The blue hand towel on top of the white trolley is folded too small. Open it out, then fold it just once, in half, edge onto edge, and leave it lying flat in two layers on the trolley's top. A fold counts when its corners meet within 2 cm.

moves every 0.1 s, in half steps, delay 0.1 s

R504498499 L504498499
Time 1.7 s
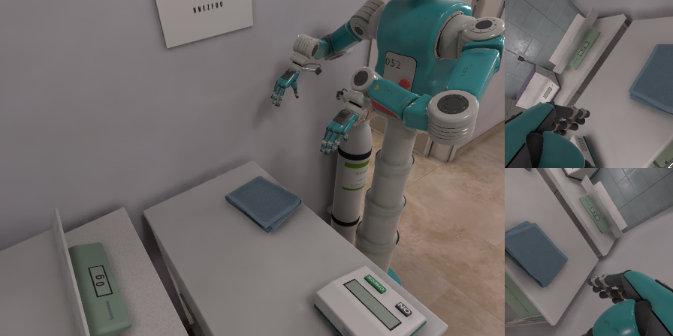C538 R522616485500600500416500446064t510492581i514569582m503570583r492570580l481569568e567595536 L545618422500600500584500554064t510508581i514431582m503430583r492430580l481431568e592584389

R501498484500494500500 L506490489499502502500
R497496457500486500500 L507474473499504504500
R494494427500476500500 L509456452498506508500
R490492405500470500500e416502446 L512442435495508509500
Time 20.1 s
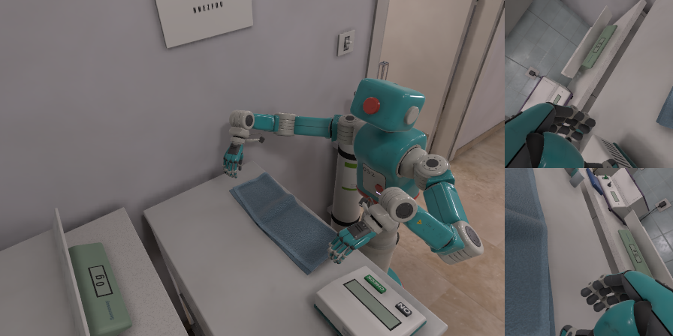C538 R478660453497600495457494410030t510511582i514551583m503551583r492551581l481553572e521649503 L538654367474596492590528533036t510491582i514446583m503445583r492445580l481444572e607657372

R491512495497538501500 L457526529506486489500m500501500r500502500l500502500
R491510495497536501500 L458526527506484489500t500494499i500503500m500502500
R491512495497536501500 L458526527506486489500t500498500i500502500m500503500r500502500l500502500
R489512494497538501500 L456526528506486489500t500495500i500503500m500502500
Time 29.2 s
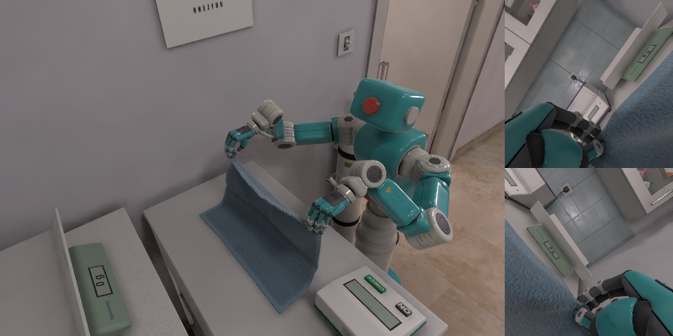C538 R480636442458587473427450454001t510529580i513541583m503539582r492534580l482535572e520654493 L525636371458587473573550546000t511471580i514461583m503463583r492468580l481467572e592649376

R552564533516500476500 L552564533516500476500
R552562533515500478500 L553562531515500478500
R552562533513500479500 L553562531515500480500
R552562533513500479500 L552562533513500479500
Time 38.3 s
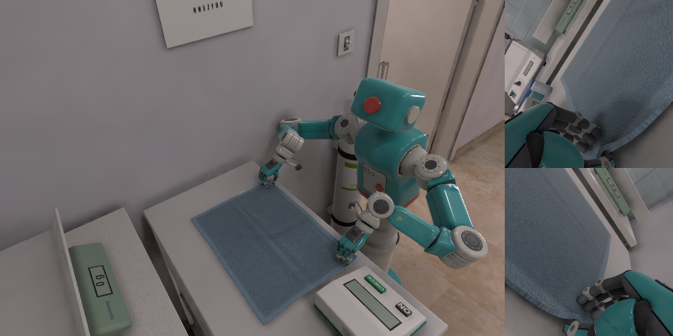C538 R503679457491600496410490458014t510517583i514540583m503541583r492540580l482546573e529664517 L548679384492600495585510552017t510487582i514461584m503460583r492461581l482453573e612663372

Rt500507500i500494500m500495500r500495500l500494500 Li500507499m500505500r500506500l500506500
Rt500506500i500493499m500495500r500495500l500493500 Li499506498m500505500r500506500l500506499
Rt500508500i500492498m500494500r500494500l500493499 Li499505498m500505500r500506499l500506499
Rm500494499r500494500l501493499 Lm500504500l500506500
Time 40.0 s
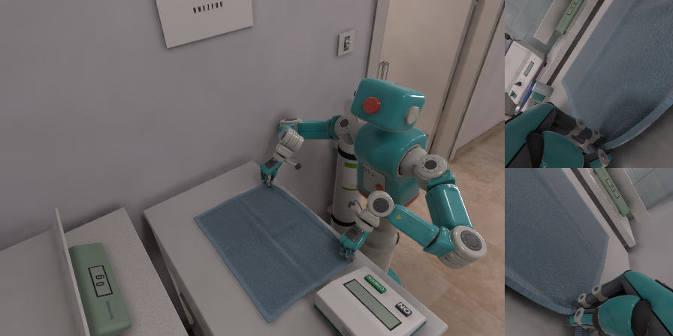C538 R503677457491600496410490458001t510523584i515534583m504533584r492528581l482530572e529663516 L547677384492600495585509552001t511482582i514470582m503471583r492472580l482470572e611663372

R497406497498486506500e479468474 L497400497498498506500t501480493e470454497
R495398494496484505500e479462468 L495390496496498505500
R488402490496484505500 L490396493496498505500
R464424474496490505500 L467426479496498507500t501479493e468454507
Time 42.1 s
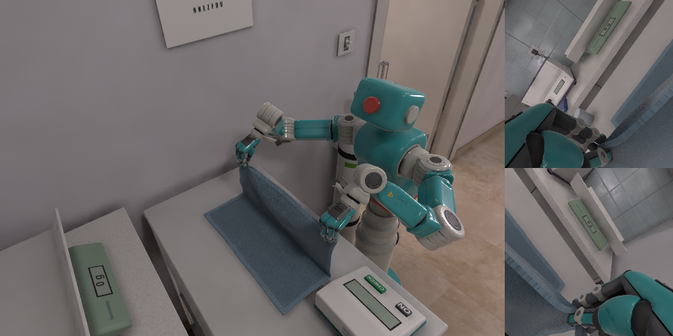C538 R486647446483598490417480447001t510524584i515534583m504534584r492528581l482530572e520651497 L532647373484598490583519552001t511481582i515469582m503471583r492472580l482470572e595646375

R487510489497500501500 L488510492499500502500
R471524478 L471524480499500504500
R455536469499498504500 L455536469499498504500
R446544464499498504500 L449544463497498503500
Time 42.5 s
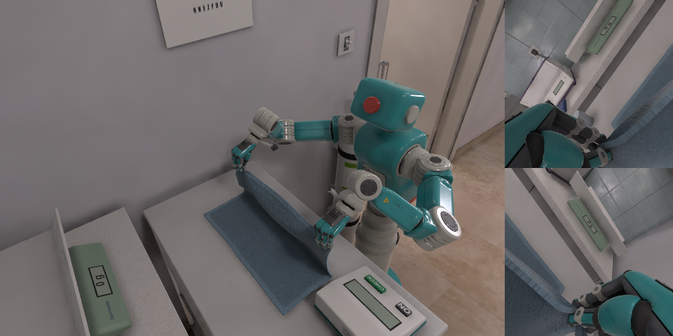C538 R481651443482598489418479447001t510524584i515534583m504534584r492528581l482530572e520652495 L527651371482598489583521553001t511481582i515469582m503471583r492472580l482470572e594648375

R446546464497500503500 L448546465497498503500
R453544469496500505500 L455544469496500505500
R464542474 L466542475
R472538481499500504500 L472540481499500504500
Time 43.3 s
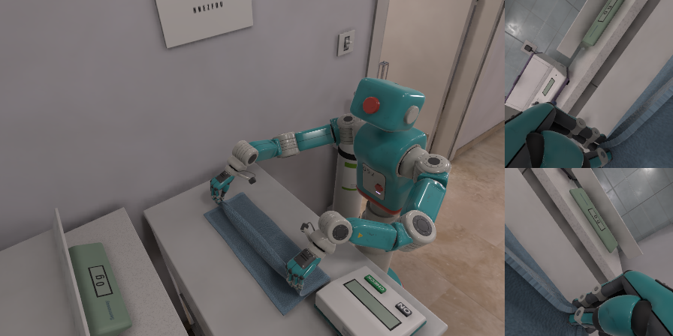C538 R463669430478597486419474447001t510524584i515535583m504534584r492528581l482530572e521657483 L510669359478597486581526553001t511481582i515469582m503471583r492472580l482470572e585655380

R483532488499500502500 L481532486
R488524490499500504500 L487524489499500502500m500506496
R495514496t501520493i498490496m499495497r500503500l499502500 L495512496t501483495i498507497m500502498r500497501l499497500
Rt500509497i498498499m499501498r500507500l499507500 Lt500491498i499499500m499496499r499493501l499494501
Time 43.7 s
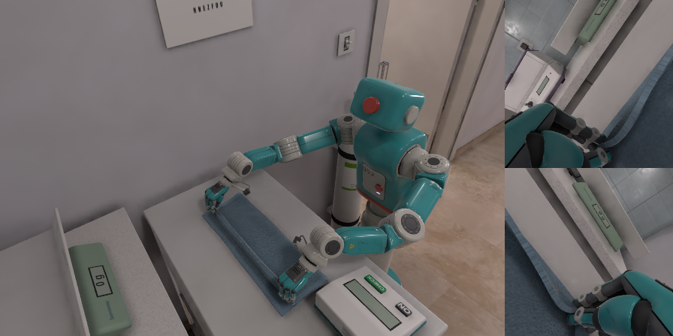C538 R459676427477596485419473447001t510524584i515535583m504534584r492528581l482530572e522657477 L506676356477596486581527552001t511481582i515469582m503471583r492472580l482470572e580656384

Rt499500498i498503499m499504498r500507500l499509500 Lt500496500i500493501m499491500r500491500l499491500
Rt500499498i498504499m499504499r500508500l500508500 Li501492500m499492499r500493500l500493500
Rt500499498m499503499 Lt500496499i501491500m500494500r501495500l500495500
Ri499502499 Li500495498m500498500r500497500
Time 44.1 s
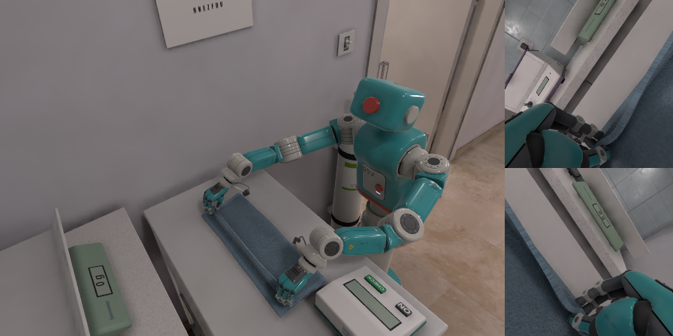C538 R459676427477596485420472447006t510523582i514539583m503539583r492537580l482539572e522657477 L506676355477596486581527552006t510478583i514462584m502462583r492463580l482461572e580656384

Rt500500499l500501500
Rt500497500i500503500m500503500r500504500l500504500 Lt499502500i500498500m500498500r500496500l500496500
R506496502 Lt499503500i500499501r500497500
Rt500495501i501504501m501505501r500505500l500506500 L505498504t500506500i500497501m500495500r500495500l500495500
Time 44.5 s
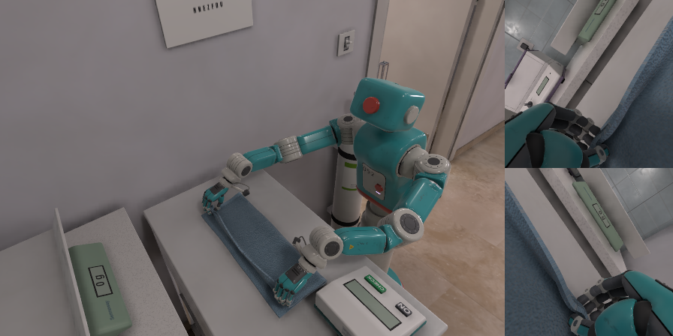C538 R459676427477596485419472448010t510521582i513541582m502541582r492541580l482542572e522657477 L506676355477596486581527552009t510478582i514458582m502460583r492459580l481458573e580656384

R508494502l500504500 L505496504
R508494502t500495500i500505500m500505500r500505500l500505500 L505492504t500506500i500496500m500495500r500495500l500495500
R508492502t500496500r500504500 L505490504i500496500m500496500r500496500
R506488502t500496500i500504500m500504500r500505500l500504500 L505488504t500505500i500495500m500495500r500495500l501495499
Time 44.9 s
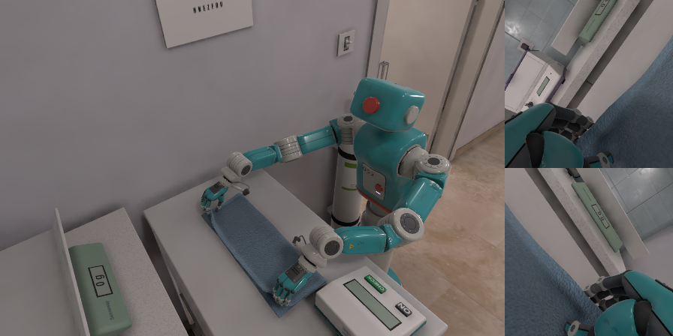C538 R459675427477596485419472448020t510516582i514546583m503546583r492546580l482548572e522657476 L506675356477596486581527552020t510484582i514454583m502454583r492454580l481452573e580656384

R505482504t500496500i500504500m500504500r500504500l500504500 L505482504t500505500i500496500m500496500r500496500l501496500
R507474504t500495500i500505500m500505500r500505500l500505500 L507476504t500505500i500496500m500496500r500495500l500495500
R513462506 L510464507m500497500
R522452511t500495500i500504500m500504500r500504500l500504500 L519450512t500504500i500496500m500496500r500496500l500496500
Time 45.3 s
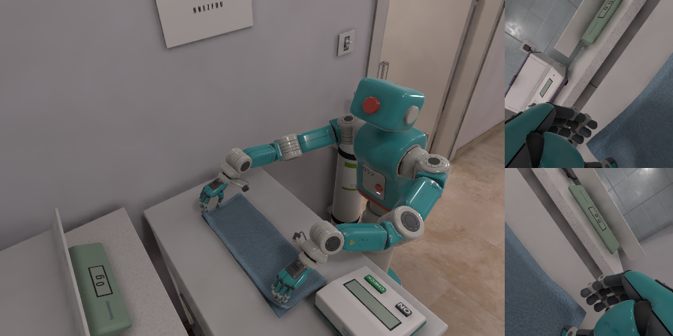C538 R459671427477596485419472447031t510511582i514551583m503552583r492552580l482553572e522655476 L506671356477596486581527552031t510489582i514449583m502449583r492448580l482447572e580654384

R540442521i500503500 L537442522499500502500r500497500
R557440531t500496500i500504500m500504500r500504500l500503500 L554440534t500504500i500496500m500496500r500496500l500497500
R574448538497500501500l500502500e493506561 L570448545l500498500e553492466
R585458544t500496500i500504500m500504500r500504500l500503499 L581456551499500502500t500504500i500496500m500496500r500496500l500497499
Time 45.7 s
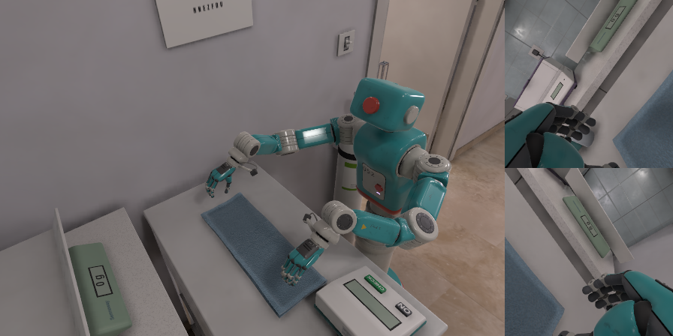C538 R467659432476596485420472448040t510506582i514556583m503556583r491556581l482558572e520654483 L514659361476596485581528552039t510493582i514445583m502445583r492444580l482442572e585652380

R588462547 L584462554
R587462544t500497500i500503500m500503500r500503500l500503499 L581462551t500503500i500497500m500497500r500497500l500497499
R572470537 L568470543498500499500l500497499
R554478528499500502500m500501500 L551478533
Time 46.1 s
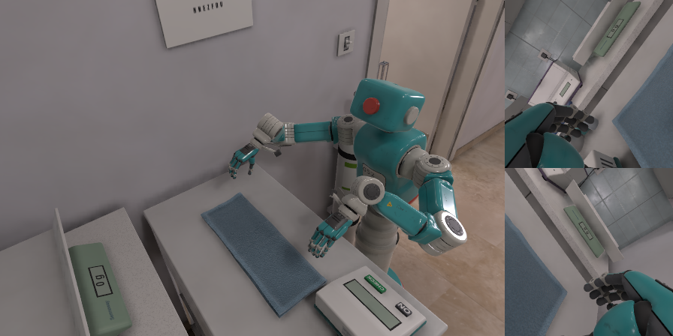C538 R485651441475596484420471448047t510503582i514559583m503560583r491560581l482560572e520655496 L531651371476596484580529552047t509497582i514441583m502441583r492440580l482440572e597650374

R529488515 L528488519
hold
hold
hold
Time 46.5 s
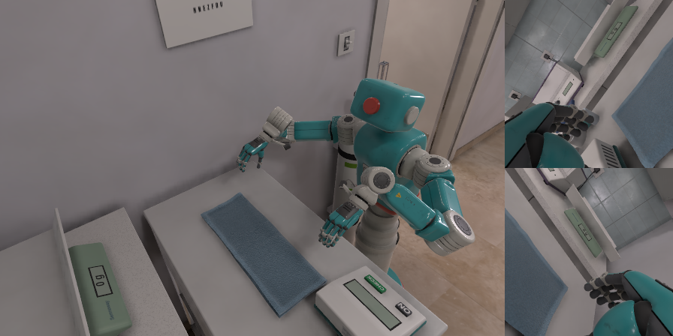C538 R490649444475595484420470448048t510502582i514560583m503560583r491560581l482561571e521654500 L535649375476596484580529552048t509498582i514440583m502440583r492440580l482439571e601649373

R504498501
hold
hold
hold
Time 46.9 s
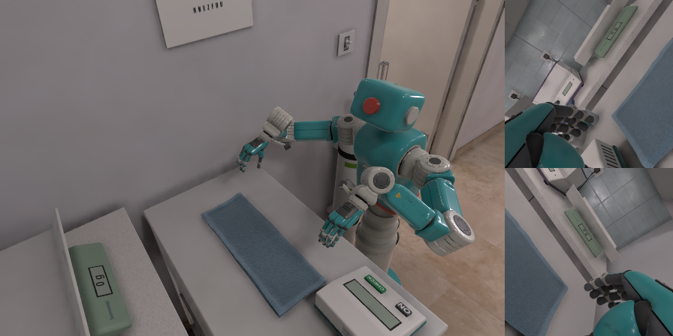C538 R490649444475595484420470448048t510502582i514560583m503560583r491560581l482561571e521654500 L535649375476596484580529552048t509498582i514440583m502440583r491440580l482439571e600649373

hold
hold
hold
hold
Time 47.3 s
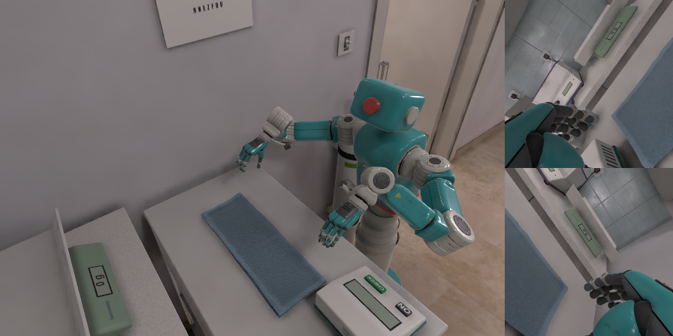C538 R490649444475595484420470448048t510502582i514560583m503560583r491560581l482561571e521654500 L535649375476596484580529552048t509498582i514440583m502440583r492440580l482439571e600649373

hold
hold
hold
hold
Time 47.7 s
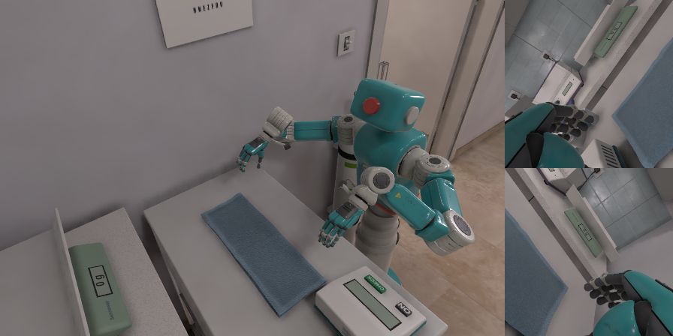C538 R490649444475595484420470448048t510502582i514560583m503560583r491560581l482561571e521654500 L535649375476596484580529552048t509498582i514440583m502440583r491440580l482439571e600649373

done
